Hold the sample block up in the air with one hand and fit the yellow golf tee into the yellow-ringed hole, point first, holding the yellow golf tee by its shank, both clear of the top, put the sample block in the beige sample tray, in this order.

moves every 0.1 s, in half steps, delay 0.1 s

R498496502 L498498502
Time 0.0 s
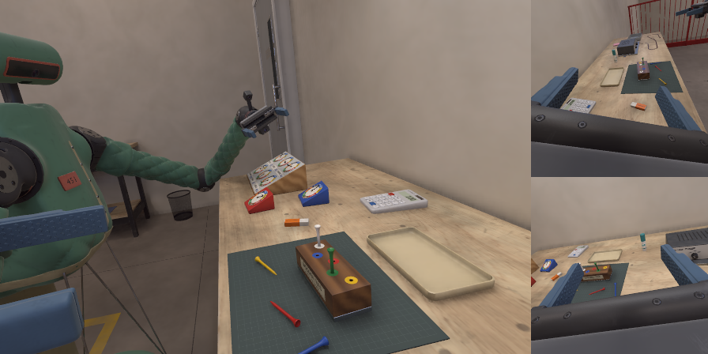C515 R470519290591507540540502408110e374625305 L499517467535507407413540470110e408583594

L496496502e501484510
L496496500e498454532
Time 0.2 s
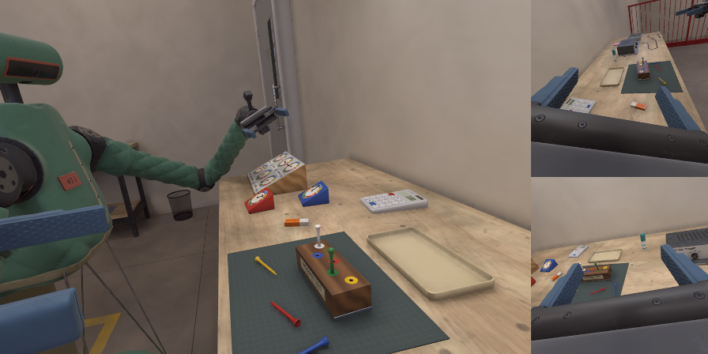C515 R470519290591507540540503408110e374625305 L499517467535507407413540470110e408582595

Le497434544
Le497430544
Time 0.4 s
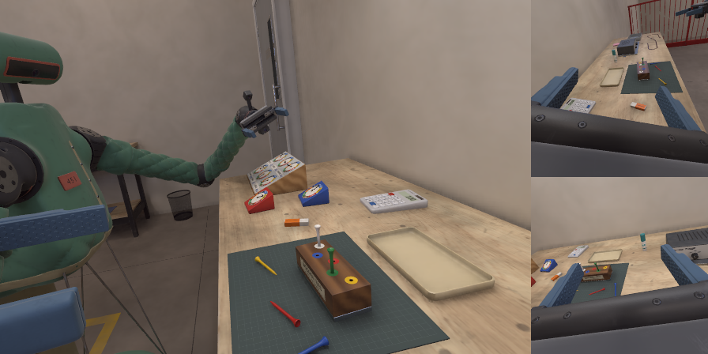C515 R470519290591507540540503408110e374625305 L499517467535507407413540470110e407575600

Le497430540
Le496432534
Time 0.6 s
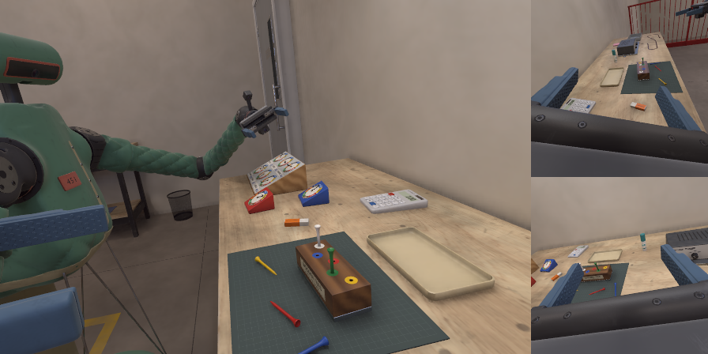C515 R470519290591507540540503408110e374625305 L499517467535507407413540470110e406567605

Le498430530
Le498438526
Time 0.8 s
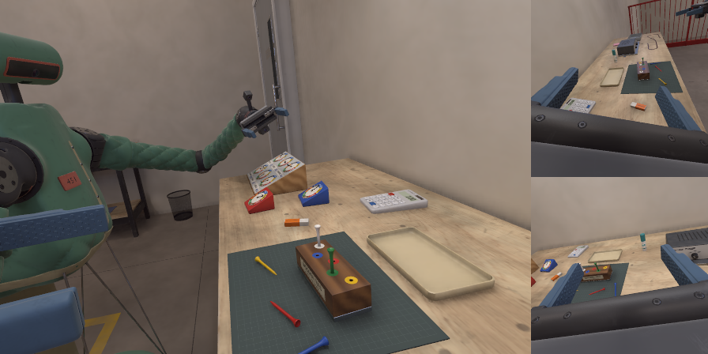C515 R470519290591507540540503408110e374625305 L499517467535507407413540470110e406559609

Le499438522
Le499442518
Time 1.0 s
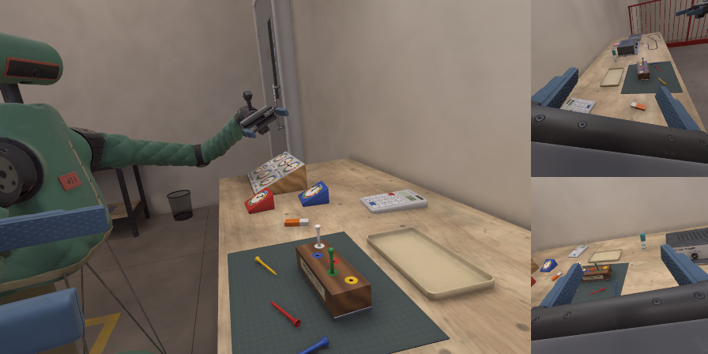C515 R470519290591507540540503408110e374625305 L499517467535507407413540470110e405552612

Le501444514
Le501450512
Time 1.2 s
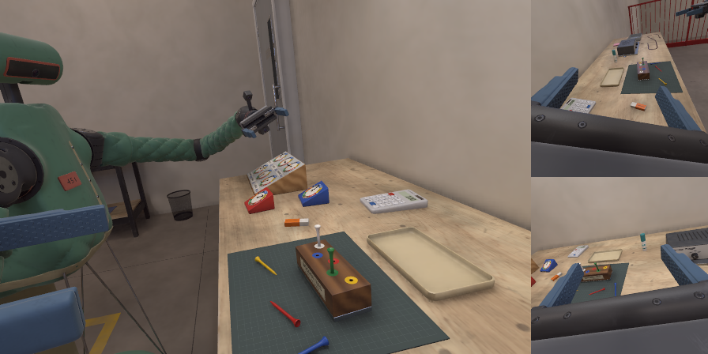C515 R470519290591507540540503408110e374625305 L499517467535507407413540470110e404546614

Le501452510
Le502456506
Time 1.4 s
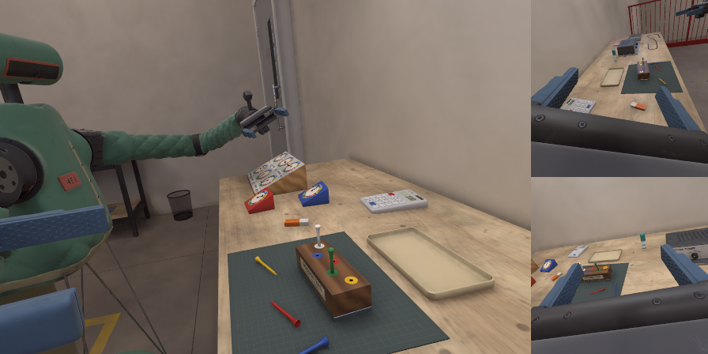C515 R470519290591507540540503408110e374625305 L499517467535507407413540470110e404540616

Le502452506
Le502460504
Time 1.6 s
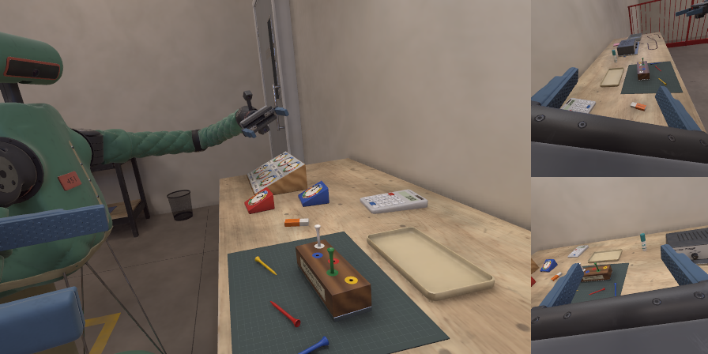C515 R470519290591507540540503408110e374625305 L499517467535507407413540470110e404534617

L498496502
hold
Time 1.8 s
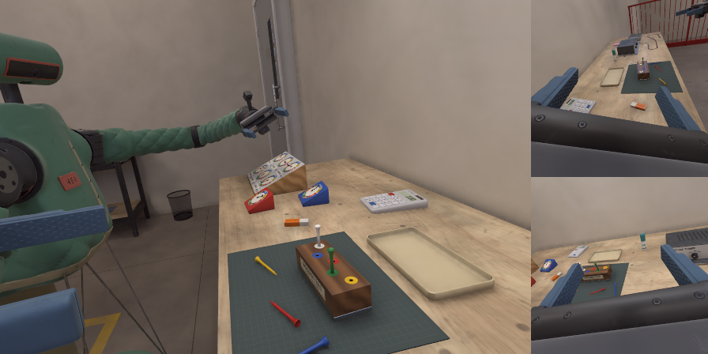C515 R470519290591507540540503408110e374625306 L499517467535507407413540470110e403531618

hold
hold
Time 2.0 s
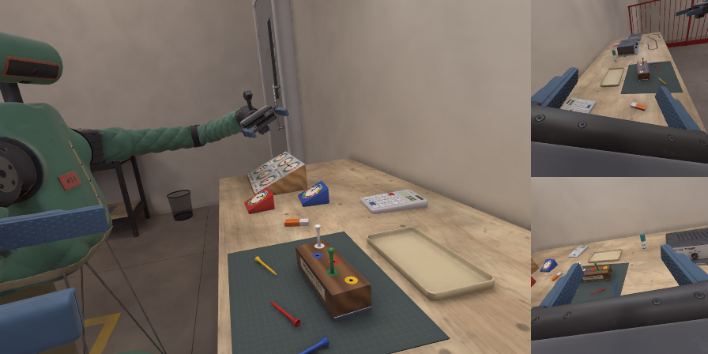C515 R470519290591507540540503408110e374625306 L499517468535507407413540470110e403531618

hold
Re489498493
Re466492478
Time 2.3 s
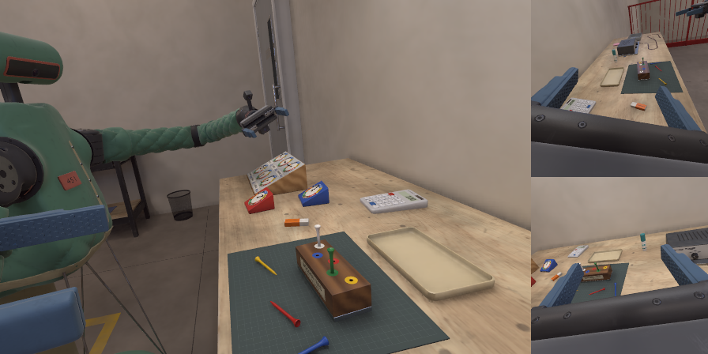C515 R470519290591507540540503408110e373625305 L499517467535507407413540470110e404531617

Re448486467
Re439482462
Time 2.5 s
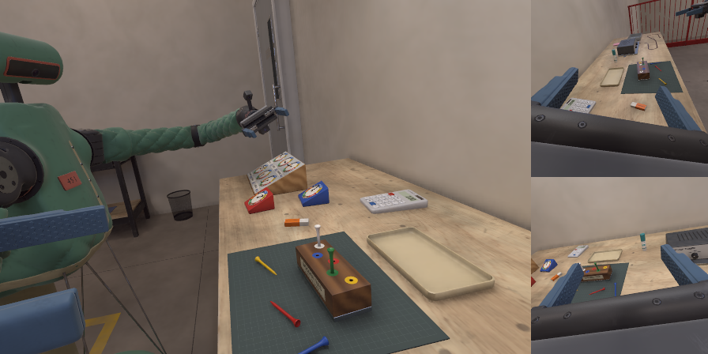C515 R470519290591507540540503408110e368623302 L499517467535507407413540470110e404531617

R496496502e439480464
Re441478464
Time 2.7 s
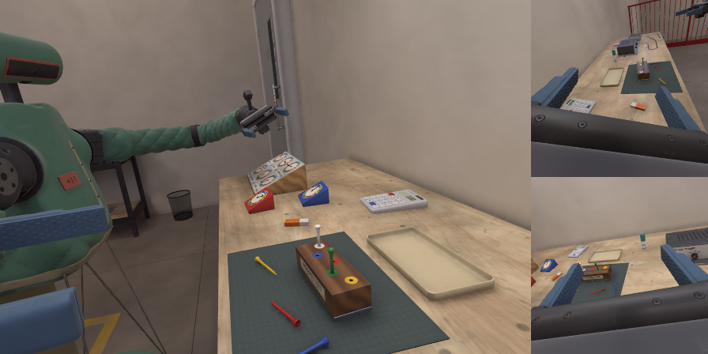C515 R470519290591507540540503408110e361621298 L499517467535507407413540470110e403531618

Re442474466
Re446474466
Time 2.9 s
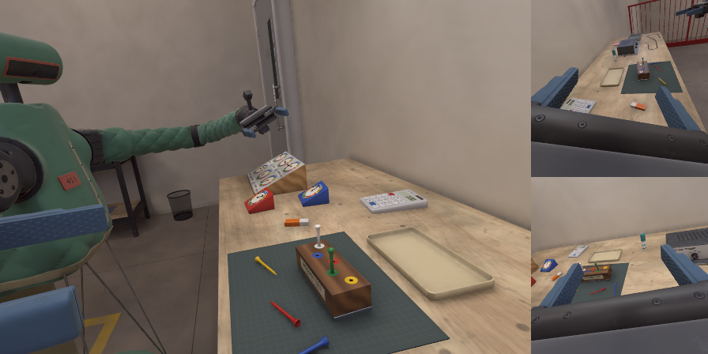C515 R470519290591507540540503408110e355619294 L499517467535507407413540470110e403532618

Re446470466
Re446468468
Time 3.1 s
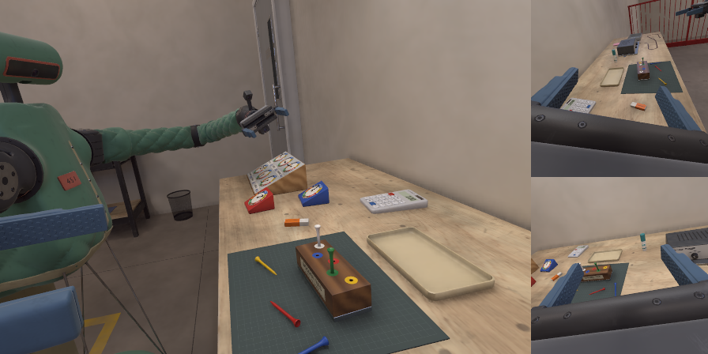C515 R470519290591507540540503408110e349616290 L499517467535507407413540470110e404532617

Re448466467
Re450466469
